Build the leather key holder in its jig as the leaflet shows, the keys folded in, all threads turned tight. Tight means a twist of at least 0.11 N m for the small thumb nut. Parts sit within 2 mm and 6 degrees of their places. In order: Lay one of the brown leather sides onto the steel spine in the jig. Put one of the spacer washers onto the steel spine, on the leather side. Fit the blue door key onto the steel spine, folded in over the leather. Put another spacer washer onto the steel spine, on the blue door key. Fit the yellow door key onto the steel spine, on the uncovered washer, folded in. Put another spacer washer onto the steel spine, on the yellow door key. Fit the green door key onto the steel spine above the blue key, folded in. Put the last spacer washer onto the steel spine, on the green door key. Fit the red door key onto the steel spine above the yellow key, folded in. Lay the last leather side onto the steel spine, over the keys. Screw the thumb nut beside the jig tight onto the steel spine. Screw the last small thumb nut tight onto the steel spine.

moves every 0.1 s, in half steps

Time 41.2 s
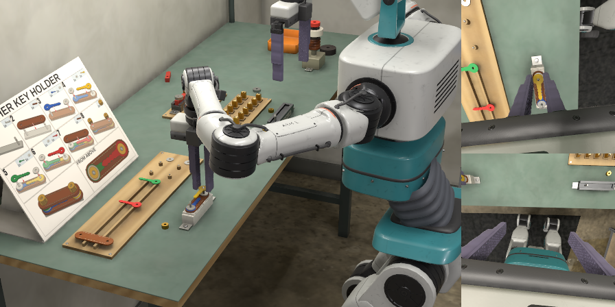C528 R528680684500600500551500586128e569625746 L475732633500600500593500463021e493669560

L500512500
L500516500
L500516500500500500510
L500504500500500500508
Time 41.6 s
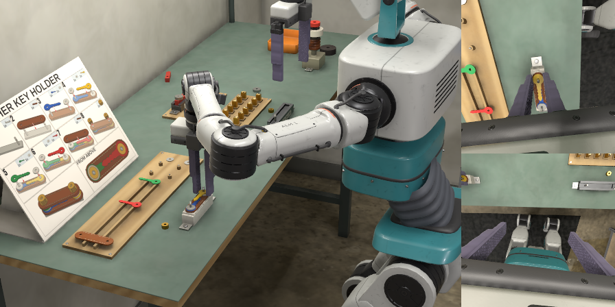C528 R528680684500600500551500586128e569625746 L474735633500600500593500463021e493670560

hold
hold
hold
hold
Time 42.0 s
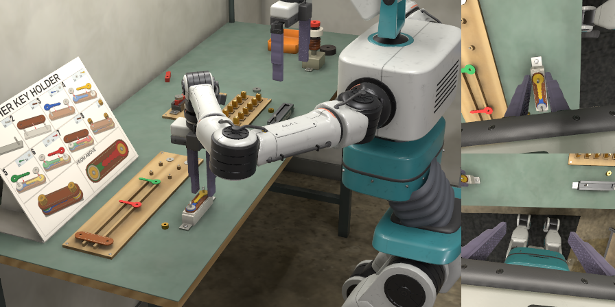C528 R529680684500600500551500586128e569625746 L475734633500600500593500463029e493670560

hold
hold
L500490500
L500480500
L497474508500502500500
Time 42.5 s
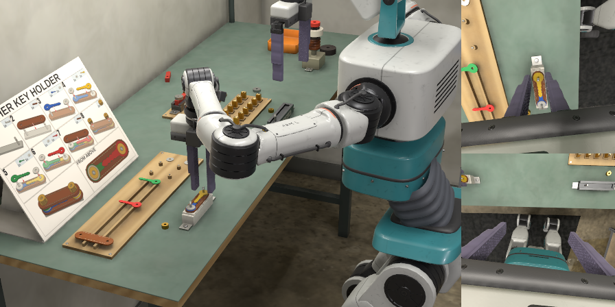C528 R529680684500600500551500586128e569625746 L475732633500600500593500463029e493669560

L495476521500508500500
L488486552500522500500
L482496582500534500500e459482576
L477500606500544500500
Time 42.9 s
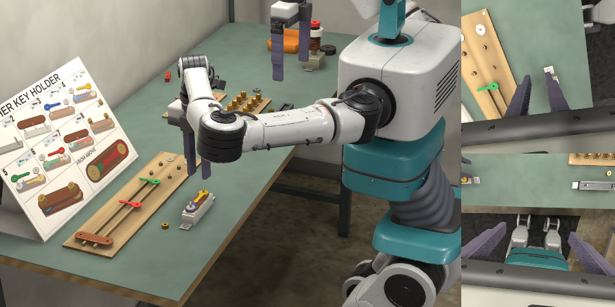C528 R528680684500600500551500586128e569625746 L471729647500600500584500445029e487666571

L473500620500548500500
L472504624502550501500
L471510621502550501500
L475524602502542501500
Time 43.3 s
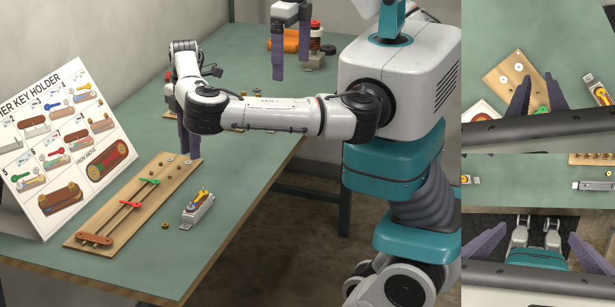C528 R528680684500600500551500586128e569625746 L465730673501600499558499418029e480665597

L482538578502532501500
L488534545502520501500
L493522520
L498510506503502502500
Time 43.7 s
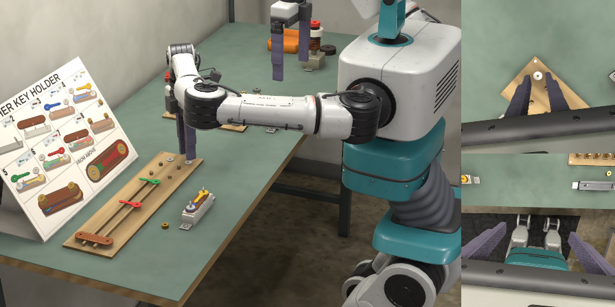C528 R528680684500600500551500586128e569625746 L463737682500600500547499412029e479668609

hold
L498502499
hold
hold
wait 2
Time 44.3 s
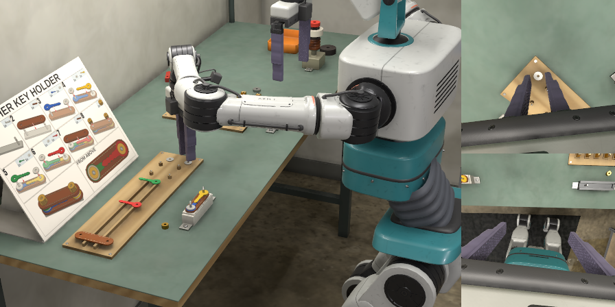C528 R528680684500600500551500586128e569625746 L463737682500600500547501412029e479669608

L500504500
L500510500
L500516500
L500518500
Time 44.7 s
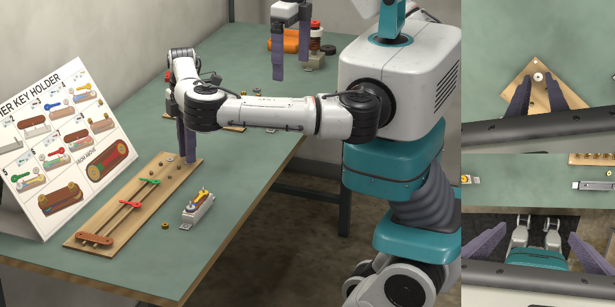C528 R528680684500600500551500586128e569625746 L463739682500600501547501412029e479670608

L500518500
L500512500
L500506500
hold
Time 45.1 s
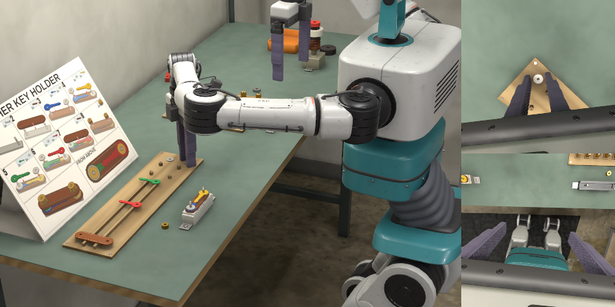C528 R529680684500600500551500586128e569625746 L463742682500600501547501412029e479671608

hold
L500502500498500499486
hold
hold
hold
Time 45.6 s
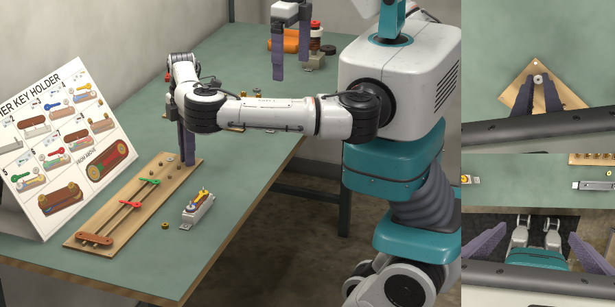C528 R529680684500600500551500586128e569625746 L463742682500600500547500412018e479671609

hold
L500502500500500500496
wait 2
L501494498
L501482496
L503456485500506500500
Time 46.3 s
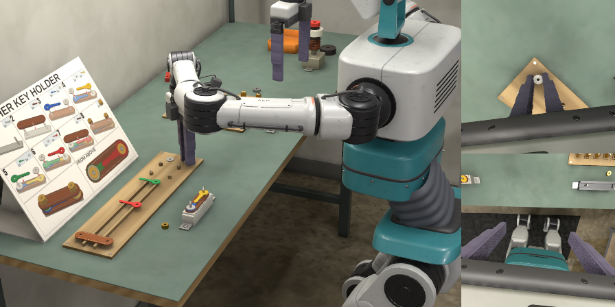C528 R528680684500600500551500586128e569625746 L463740682500600500547500412018e479670608

L508440467500512500500
L513444439500518500500
L519462413500526500500e509480414
L523482397500532500500
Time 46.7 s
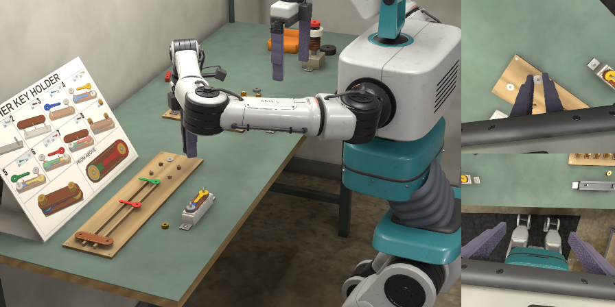C528 R529680684500600500551500586128e569625746 L465730672499600500537500407018e480665595

L526494389498536499500
L524500388497536498500
L524500392498534499500
L523500404498530499500
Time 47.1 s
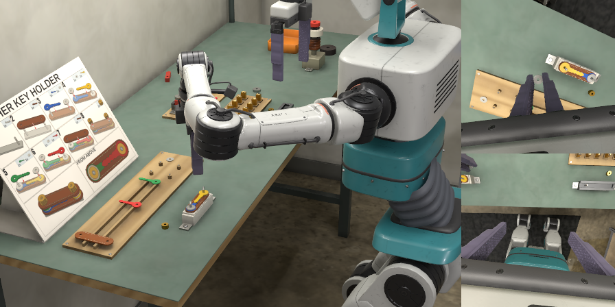C528 R528680684500600500551500586128e569625746 L472728645499600501508501400018e487667571

L518500422498524499500
L512502452498516499500
L504502476498508499500
L501500491
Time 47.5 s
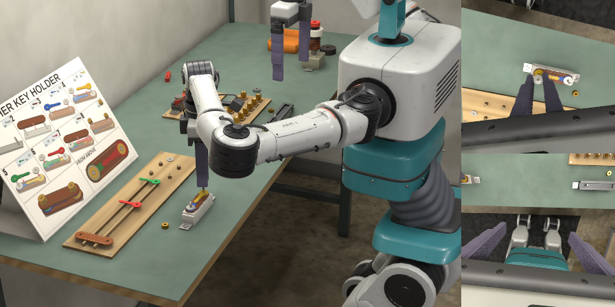C528 R529680684500600500551500586128e569625746 L474728633499600500495500400018e493669561

hold
L500500500
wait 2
L500504500
L500508500
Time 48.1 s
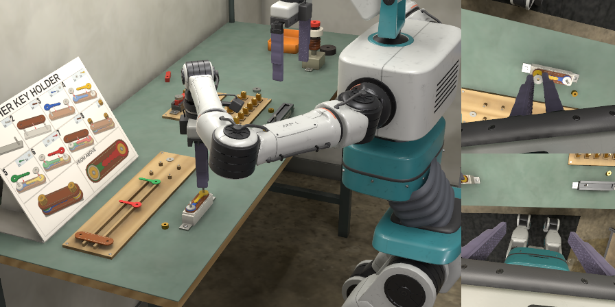C528 R528680684500600500551500586128e569625746 L474728633500600500495500400018e493669561

L500510500
L500510500
L500508500
L500508500
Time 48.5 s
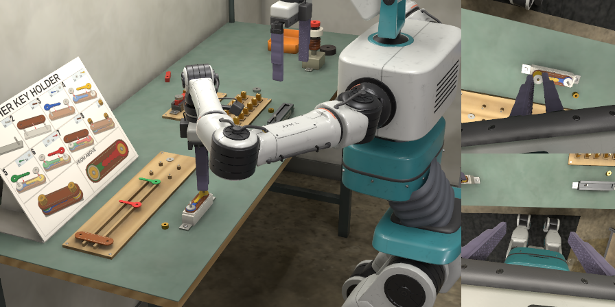C528 R528680684500600500551500586128e569625746 L475730633500600500495500400018e493670560

L500510500
L500510500
L500510500
L500510500
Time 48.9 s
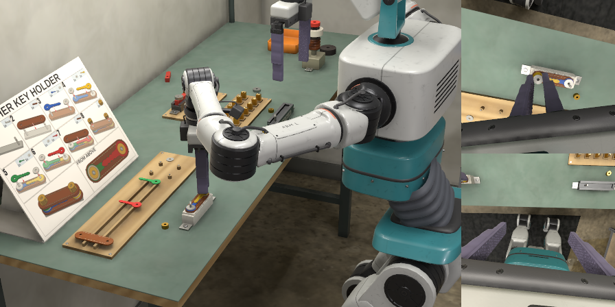C528 R529680684500600500551500586128e569625746 L474732633500600500495500400018e493670560

L500512500
L500512500501500498510
L500504500500500500509
hold
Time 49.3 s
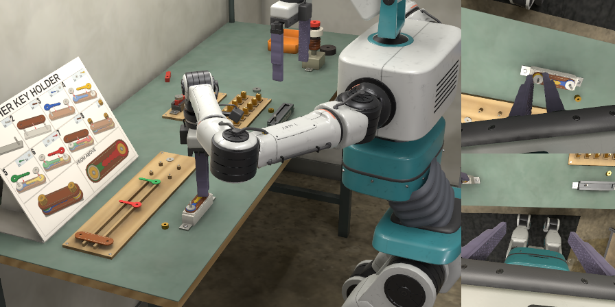C528 R528680684500600500551500586128e569625746 L475734633500600500495500400028e493671560

hold
hold
hold
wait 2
L500490500
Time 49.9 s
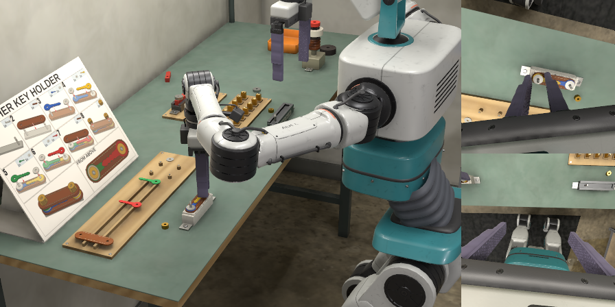C528 R528680684500600500551500586128e569625746 L475734633500600500495500400027e493671560

L499480502
L491476506500504500500
L481478513500508500504
L456488532500516500500e476486542
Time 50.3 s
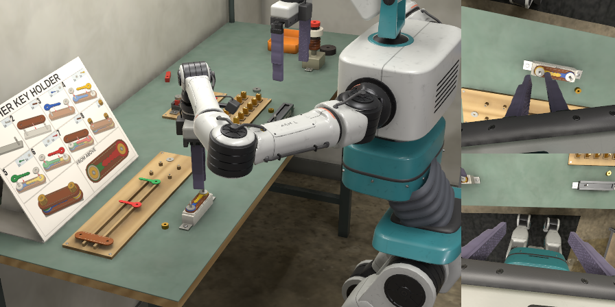C528 R529680684500600500551500586128e569625746 L471729635500600500491500400027e492669562

L429496553500524500500e465488561
L412502568500530500500e460494579
L404510572500534500500e462496590
L415522563500530500500
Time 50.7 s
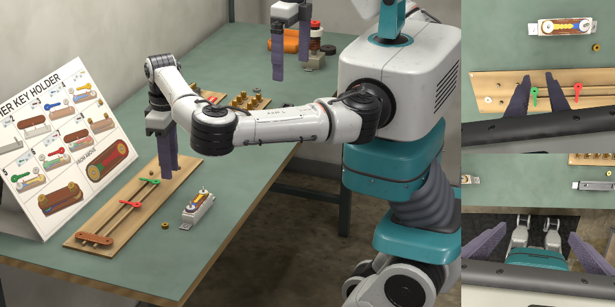C528 R528680684500600500551500586128e569626746 L452730650501600500468500405031e483667579

L434532549500522503500
L461530529500514503500
L482522512
hold
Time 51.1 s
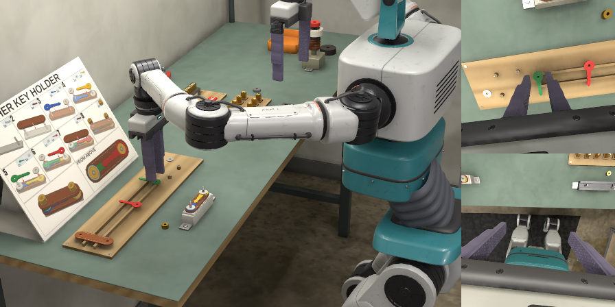C528 R528680684500600500551500586128e569626746 L445736655501600499460500408031e480669589

L500504500
L500502500502500501500
hold
hold
L502502501
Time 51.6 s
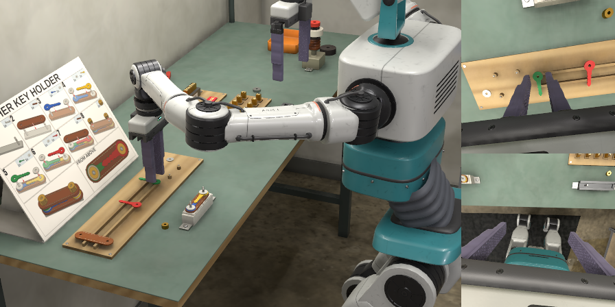C528 R528680684500600500551500586128e569626746 L445736655500600500460500408031e481670589

L502506501
L500512500
L500518500
L500514500
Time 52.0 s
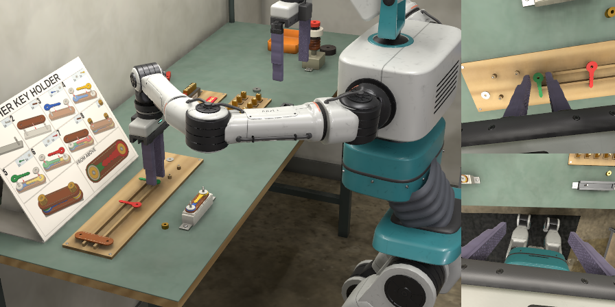C528 R528680684500600500551500586128e569626746 L445738655500600500460500408031e480671589

L500508500
hold
hold
L500502500500500500485
hold
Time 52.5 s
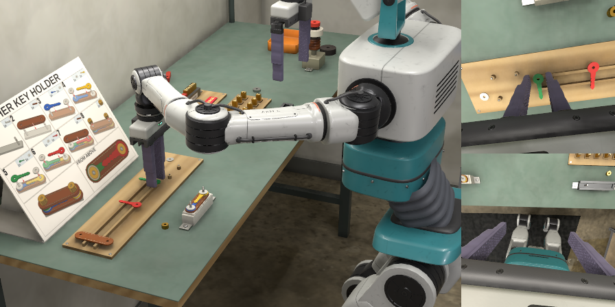C528 R529680684500600500551500586128e569626746 L445739655500600500460500408031e480671589

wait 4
L500502500500500500494
hold
hold
L500492500
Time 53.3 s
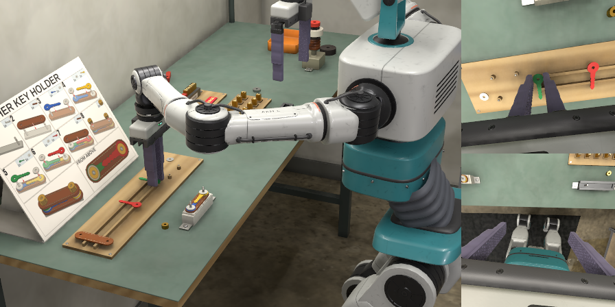C528 R529680684500600500551500586128e569626746 L445739655500600500460500408021e480671589

L502478497500504500500
L509456487500518500500
L518444471500534500500
L530458450500558500500
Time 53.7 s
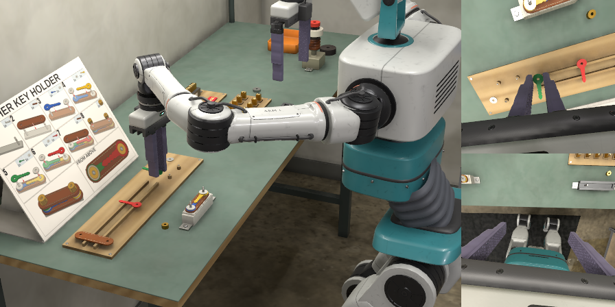C528 R529680684500600500551500586128e569626746 L448730650499600500443500418021e482668585

L540478433498580499500
L545492422498592499500
L550498418500596497500e541506414
L551500416500598497500e545506417
